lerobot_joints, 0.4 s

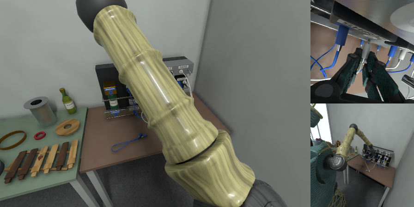R joints 127 -1 -36 91 2 -34 0, 751 -627 241, -4 -47 -88, -38 -81 45, 13. Torso joints 639. Base. Head -42 37. Camera 115 -59 762, 59 -54 -60, -67 -74 0
{"j1.pos": 127.4, "j2.pos": -0.6, "j3.pos": -35.9, "j4.pos": 91.4, "j5.pos": 2.3, "j6.pos": -33.7, "j7.pos": 0.1, "grip.pos": 12, "t1.pos": 638.8, "forward.pos": 0.0, "left.pos": 0.0, "turn_left.pos": 0.0, "pan.pos": -42.1, "tilt.pos": 37.0}

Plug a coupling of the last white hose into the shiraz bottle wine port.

{"j1.pos": 126.5, "j2.pos": 0.4, "j3.pos": -35.7, "j4.pos": 88.9, "j5.pos": 2.4, "j6.pos": -34.4, "j7.pos": 0.1, "grip.pos": 0, "t1.pos": 638.8, "forward.pos": 0.0, "left.pos": 0.0, "turn_left.pos": 0.0, "pan.pos": -41.9, "tilt.pos": 37.0}
